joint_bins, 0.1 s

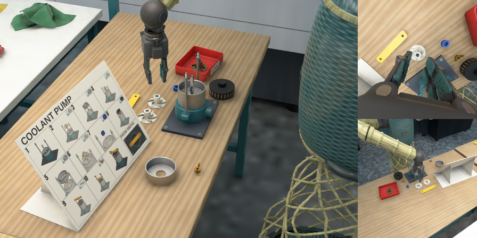R joints 119 30 46 111 -74 -57 -55, 683 -102 117, 0 -1 -100, -85 -52 1, 36. Torso joints 656. Camera 122 1357 1131, 25 -75 -61, -95 -31 0

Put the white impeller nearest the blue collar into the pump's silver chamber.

126 127 127 127 126 130 129 82 127
